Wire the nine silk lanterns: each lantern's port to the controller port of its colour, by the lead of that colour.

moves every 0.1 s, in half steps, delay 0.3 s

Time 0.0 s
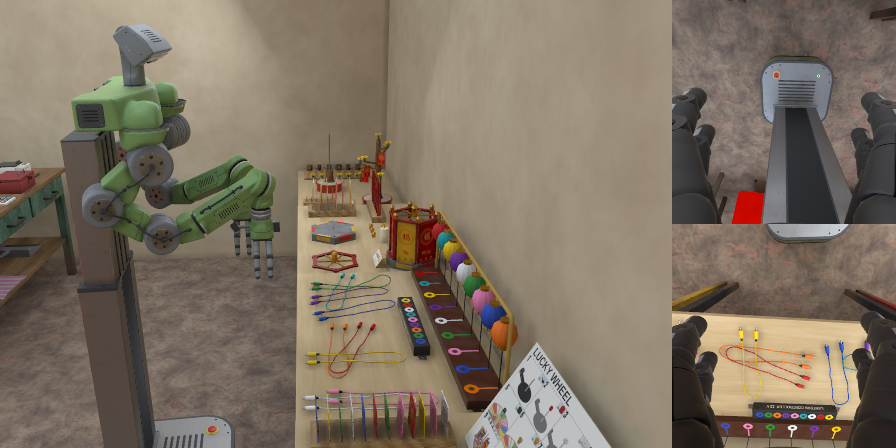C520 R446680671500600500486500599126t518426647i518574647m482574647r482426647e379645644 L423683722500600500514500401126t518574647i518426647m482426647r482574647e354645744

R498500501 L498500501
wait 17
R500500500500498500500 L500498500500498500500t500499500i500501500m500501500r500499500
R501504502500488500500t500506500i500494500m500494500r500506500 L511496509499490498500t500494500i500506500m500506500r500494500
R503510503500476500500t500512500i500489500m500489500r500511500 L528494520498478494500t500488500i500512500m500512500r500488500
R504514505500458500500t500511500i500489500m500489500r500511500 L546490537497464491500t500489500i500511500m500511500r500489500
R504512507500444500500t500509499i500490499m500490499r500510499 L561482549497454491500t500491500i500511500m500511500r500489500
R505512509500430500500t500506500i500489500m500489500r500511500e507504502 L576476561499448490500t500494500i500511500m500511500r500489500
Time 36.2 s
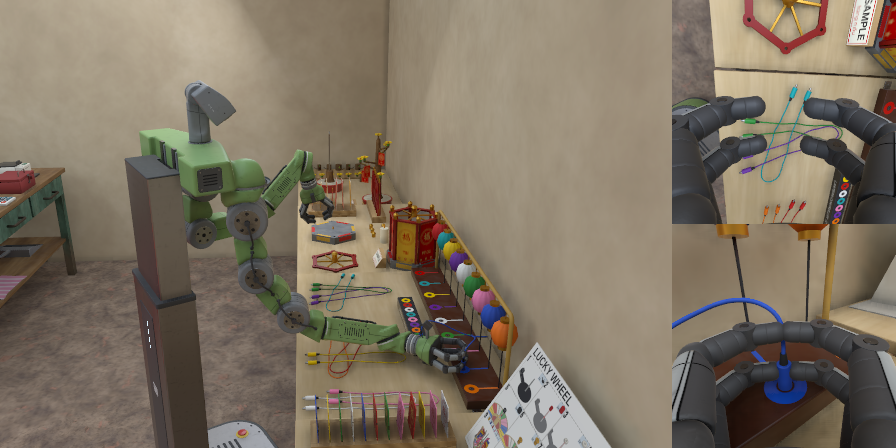C520 R594734625585497448448502415000t518494630i518505630m482510628r482489628e468708648 L485691801523596518596475510028t518522631i518478631m482478631r482522631e418673751

hold
R500500500
hold
hold
hold
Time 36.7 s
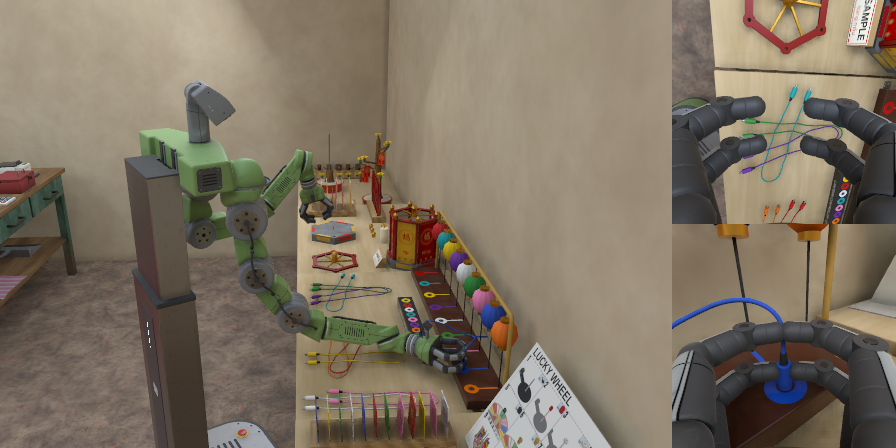C520 R594734625585497448448502415000t518494630i518505630m482510628r482489628e469708648 L485691801524596518596475510028t518522631i518478631m482478631r482522631e418673751

Rt500520482i500470471m500470476r500530476
Rt500511490i500481484m500481487r500520487
Rt500495499i500502497m500498499r500502499
Rt500488501i500513501m500508502r500493502
R499500498t501488501i500514500m500508502r500491502
Ri500512502m500508502r500491502
Rt500497500i500505501m500504501r500496501
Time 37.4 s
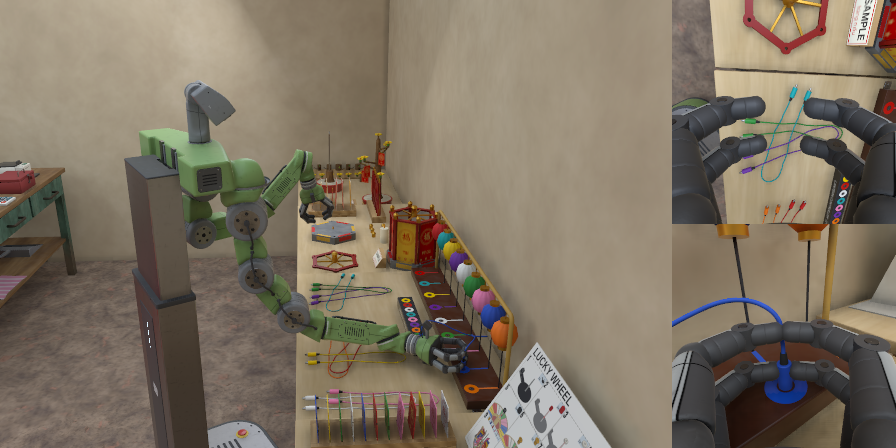C520 R594734625585497448448502415000t518492630i518506630m482511629r482489629e469708648 L485691801524596518596475510028t518522631i518478631m482478631r482522631e418673751

Ri500501500m500501500r500500501
R492496503m500499500r500501500
R480498511i500499500r500501500
R469498519
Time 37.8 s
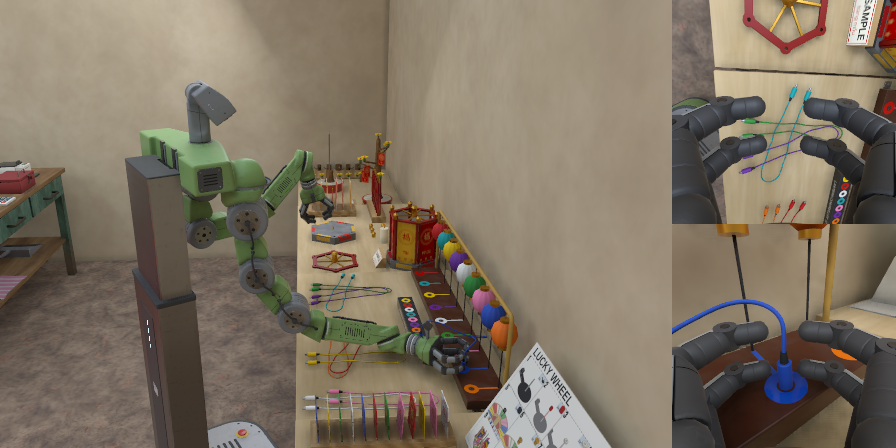C520 R594734625585497448448502415022t519481630i518519630m482519631r482480631e469708648 L485691801523596518596475510028t518522631i518478631m482478631r482522631e418673751

R456494526
R449486530
R449474530
R453464529
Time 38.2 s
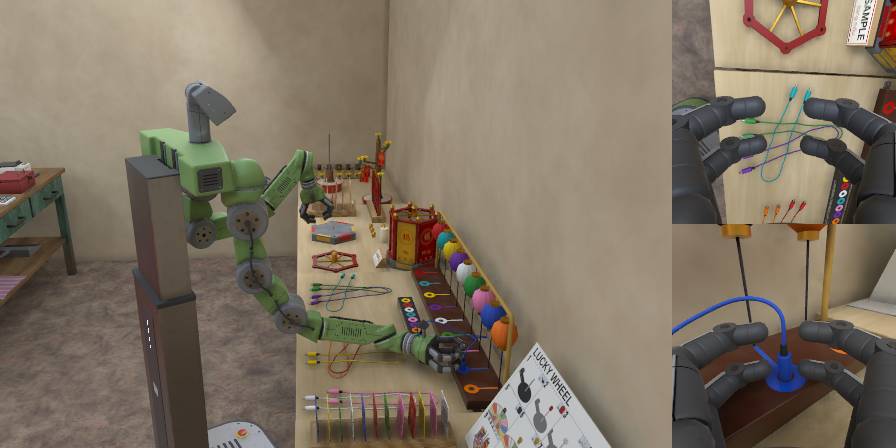C520 R591734627585497448448502415022t518481630i518519630m482519631r482481631e465709648 L485691801523596518596475510028t518522631i518478631m482478631r482522631e418673751

R462456524
R474458515
R487476506
hold
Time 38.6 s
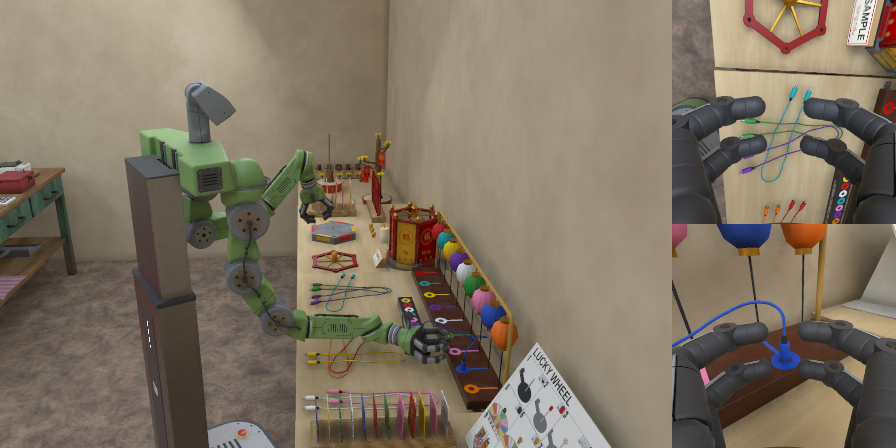C520 R580729633585497448448502414022t518481630i518518630m482519631r482481631e454711647 L485691801523596518596475510028t518522631i518478631m482478631r482522631e418673751

hold
R499480511503498503500 L494494519502492495500
R500462525508496506500 L488488540505484490500
R506454553515492512500 L483478563507478485500
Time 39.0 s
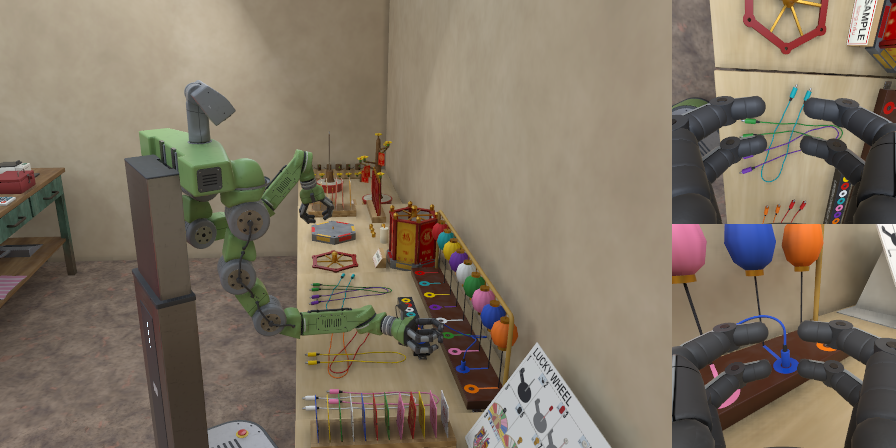C520 R577724636585497448448502415022t518481630i518518630m482519631r482481631e450710647 L485691801523596518596475510028t518522631i518478631m482478631r482522631e419673751

R510458583522488520500 L480468579509472482500
R509466611526484525500 L477460586511470482500
R502472628526482525500 L477454586512470481500
R492478632524480526500 L481452568511476483500
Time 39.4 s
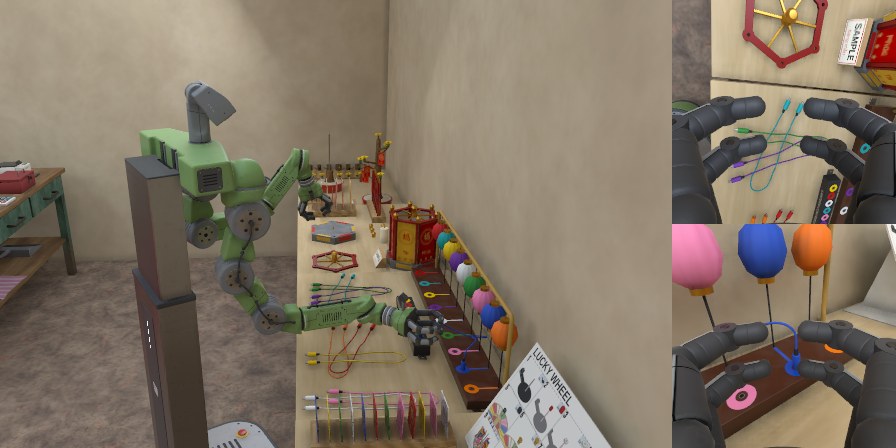C520 R577719639586502450450503414022t518481630i518518630m482519631r482481631e450708647 L484689807526594522594470516028t518522631i518478631m482478631r482522631e418675754

R484484632522480526500 L485454543509484489500
R475486631519480525500 L492470520504492494500
R468490627515480526500
R461492626514480527500
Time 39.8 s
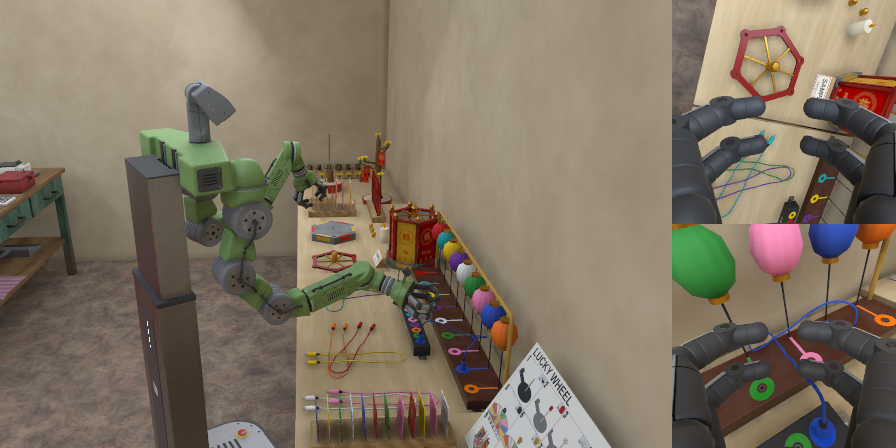C520 R578713668589528465460511409022t518481630i518518630m482519631r482481631e455703652 L479679826533587536583455534028t518522631i518478631m482478631r482522631e419675761

R452492626514480527500
R444494621514482527500
R438496616510482528500 L497498499
R431498613508482529500
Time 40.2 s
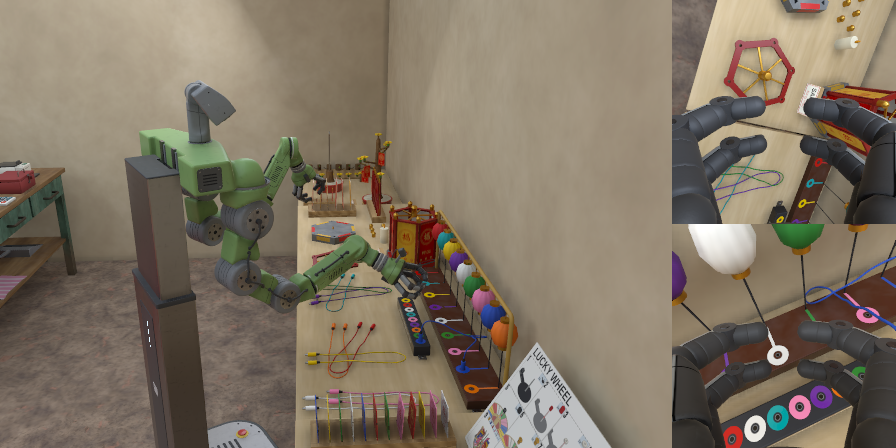C520 R570711697586548482471515405022t518481630i518518630m482519631r482481631e459698660 L478676829534586539580452536028t518522631i518478631m482478631r482522631e419674762

R423498609508482531500
R417500603507484532500
R410502596505484532500
R404506590505484534500
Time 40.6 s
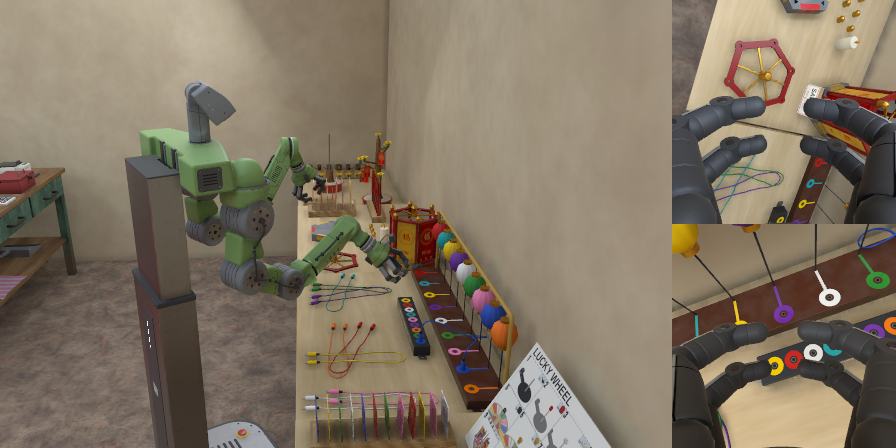C520 R557711723575566497481517403022t518481630i518518630m482519631r482481631e461692669 L478676829534586539580452536028t518522631i518478631m482478631r482522631e419674762

R400508583504484537500
R392512573500484538500
R387516564498484539500
R383526553499488540500
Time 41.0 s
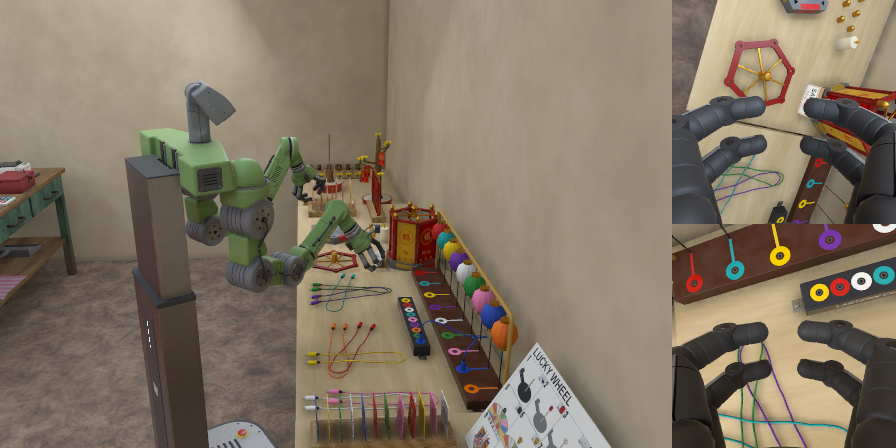C520 R537712745558581508489517402022t518481630i518518630m482519631r482481631e461686678 L478676830534586539580452536028t518522631i518478631m482478631r482522631e419674762

R383536542498490545500
R388552530497488546500
R398566522496484544500
R427578516496486531500
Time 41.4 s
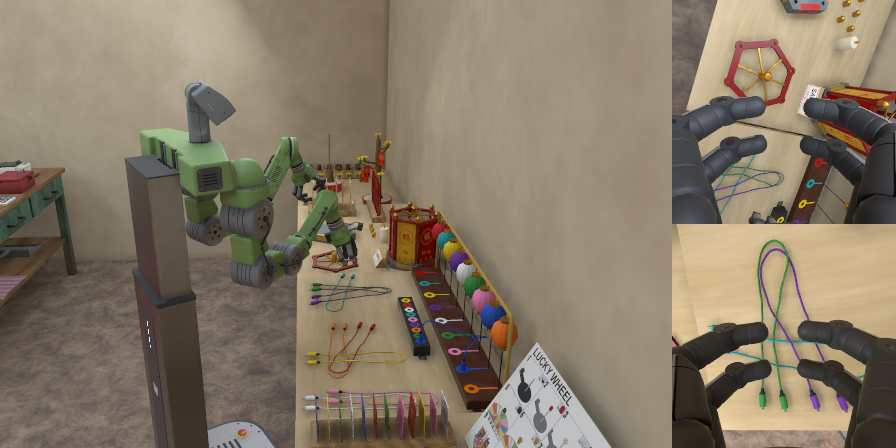C520 R511716760532594512496514401022t518481630i518518630m482519631r482481631e459681686 L478676830534586539580452536028t518522631i518478631m482478631r482522631e419674762

R462578513500492517500
R485568505
R497550499
R501526497
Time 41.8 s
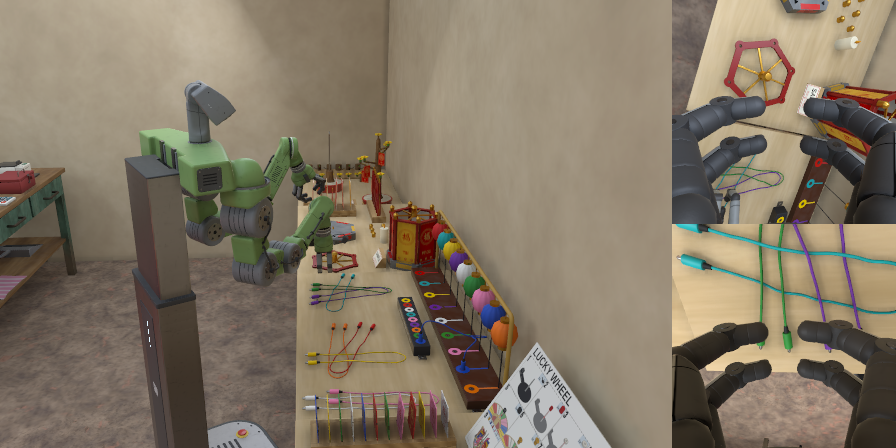C520 R489729766503599510503510401022t518481630i518518630m482519631r482481631e458682689 L478676830534586539580452536028t518522631i518478631m482478631r482522631e419674762

hold
R501500496500500500500
hold
hold
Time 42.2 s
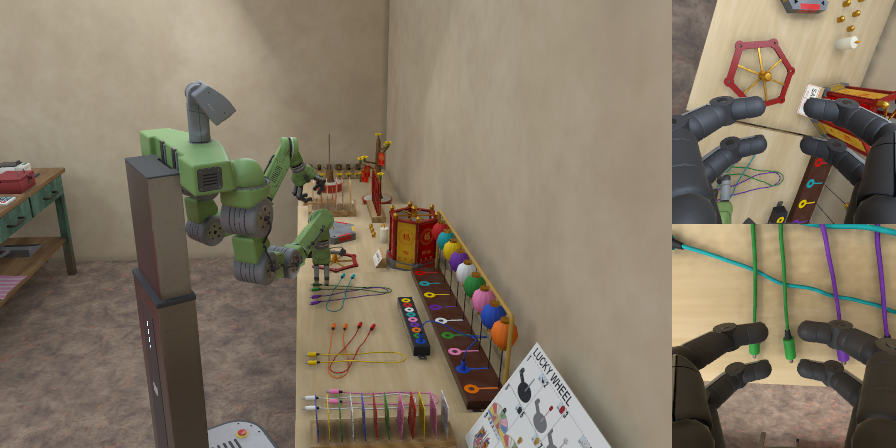C520 R487740767500599510504510401022t518481630i518518630m482519631r482481631e458686689 L478676830534586539580452536028t518522631i518478631m482478631r482522631e419674762

R501498497
hold
R501498497
R503498497 L501496496
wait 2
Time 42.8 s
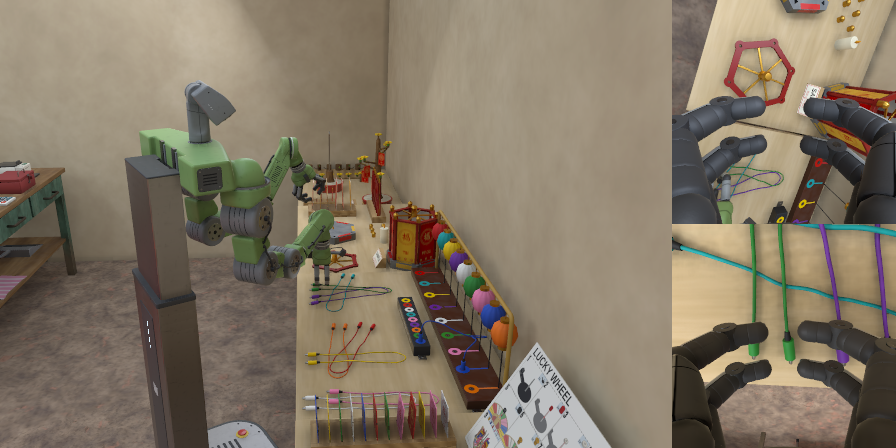C520 R487740767499599510504510401022t518481630i518518630m482519631r482481631e458686689 L478676830534586539580452536028t518522631i518478631m482478631r482522631e419674762

L499498496
hold
R496508499500494500500
R494526500500484500500
R493536498500484500500
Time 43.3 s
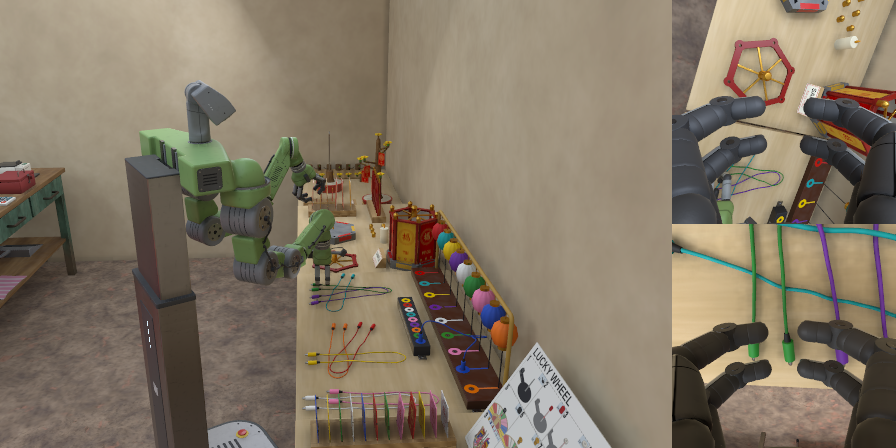C520 R487740767499599510504510401022t518481630i518518630m482519631r482481631e458686689 L478676829534586539580452536028t518522631i518478631m482478631r482522631e419674762

R496536499
R497530499
R499522496
R499512496
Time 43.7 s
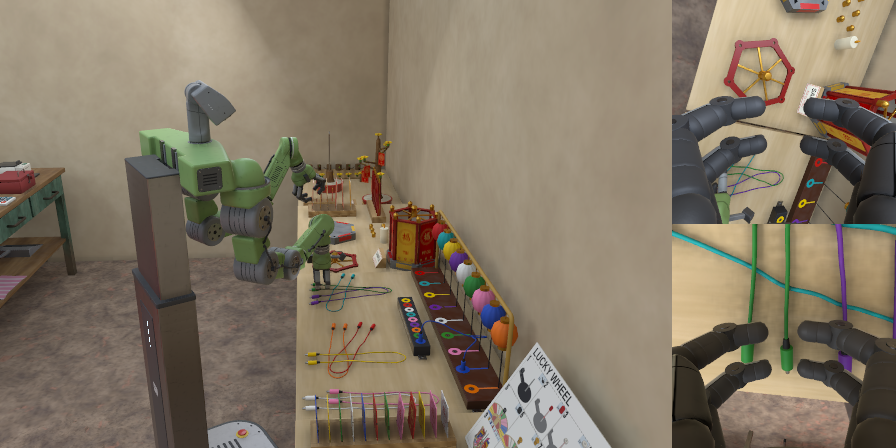C520 R486746767499600510512510401022t518481630i518518630m482519631r482481631e458688689 L478676829534586539580452536028t518522631i518478631m482478631r482522631e419674762

hold
R499502496500498500500
hold
R499502498500500500500
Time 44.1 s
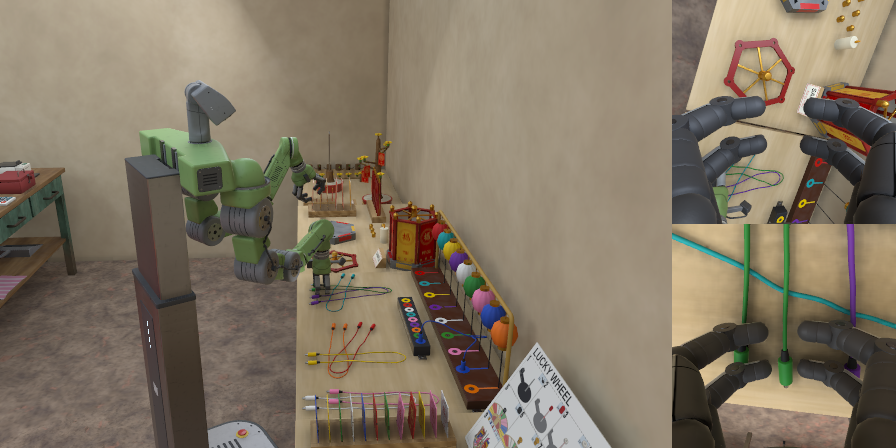C520 R486750767499599510512510401022t518481630i518518630m482519631r482481631e458689689 L478675829534586539580452536028t518522631i518478631m482478631r482522631e419674762

Rr500501500
Rt500505500i500495500m500495500r500505500
hold
Ri500495500m500495500r500505500
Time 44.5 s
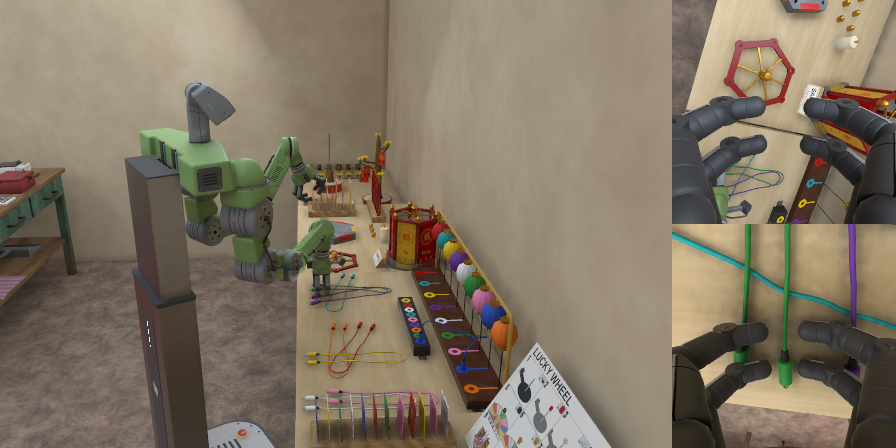C520 R486750767498599510513511401022t518481630i518518630m482519631r482481631e458689689 L478676829534586539580452536028t518522631i518478631m482478631r482522631e419674762

R501502496t500503500i500495500m500495500r500505500
Rt500503500i500495500m500495500r500504500
Rt500503500i500495500m500495500r500504500
Rt500503500i500495500m500500499r500499500
